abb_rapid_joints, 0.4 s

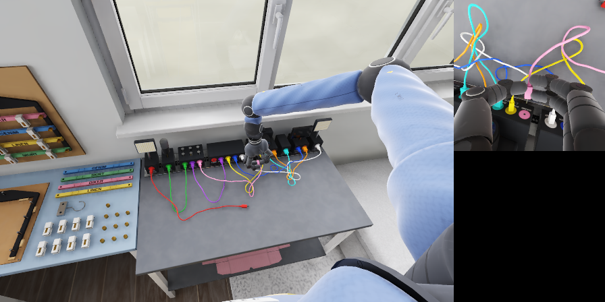R joints 78 40 -112 85 -70 -11 46, 742 -342 80, -7 -22 -97, -3 98 -22, 4, tips 0 -15 158, 15 9 159, -15 13 160. Torso joints 892. Base. Head -16 49. Camera 134 39 961, 63 -21 -75, -28 -96 4
MoveAbsJ [77.7,39.9,-112.3,84.8,-69.7,-11.5,45.6], vmax, fine, tool0;
g_MoveTo 3.7;
Set_thumb [0.0,-15.2,158.3];
Set_index [15.2,8.8,159.4];
Set_middle [-15.2,13.1,159.7];
Set_torso [892.5];
Set_base [0.0,0.0,0.0];
Set_head [-16.3,48.8];

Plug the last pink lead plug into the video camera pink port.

MoveAbsJ [76.0,36.8,-111.9,77.4,-69.1,-10.2,45.4], vmax, fine, tool0;
g_MoveTo 0.0;
Set_thumb [0.0,5.2,144.6];
Set_index [15.2,-5.9,149.4];
Set_middle [-15.2,-5.9,149.7];
Set_base [0.3,0.0,0.0];
